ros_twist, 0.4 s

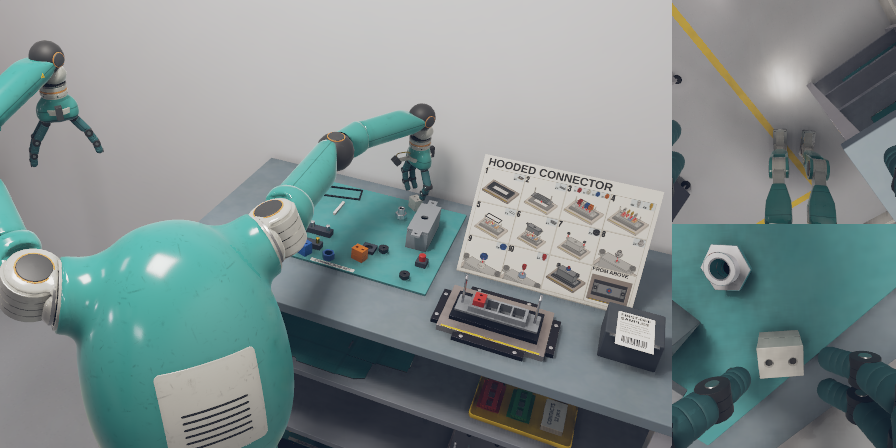R 355 -789 69, 5 -8 -100, 100 -3 5, 43, tips 0 -30 145, 12 30 147, -12 29 147. L 552 98 273, 0 0 -100, 0 -100 0, 126, tips 0 75 145, 12 -74 147, -12 -74 147. Base. Camera -999 208 1031, 73 -40 -55, -46 -89 4

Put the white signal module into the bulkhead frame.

right_twist: {linear: {x: 0.001, y: 0.000, z: -0.048}, angular: {x: 0.00, y: 0.00, z: 0.00}}
right_gripper: {position: 0.044}
right_thumb: {thumb_x: 0.000, thumb_y: 0.000, thumb_z: 0.000}
right_index: {index_x: 0.000, index_y: 0.000, index_z: 0.000}
right_middle: {middle_x: 0.000, middle_y: 0.000, middle_z: 0.000}
left_twist: {linear: {x: 0.000, y: 0.000, z: 0.000}, angular: {x: 0.00, y: 0.00, z: 0.00}}
left_gripper: {position: 0.126}
left_thumb: {thumb_x: 0.000, thumb_y: 0.000, thumb_z: 0.000}
left_index: {index_x: 0.000, index_y: 0.000, index_z: 0.000}
left_middle: {middle_x: 0.000, middle_y: 0.000, middle_z: 0.000}
cmd_vel: {linear: {x: 0.000, y: 0.000}, angular: {z: 0.000}}
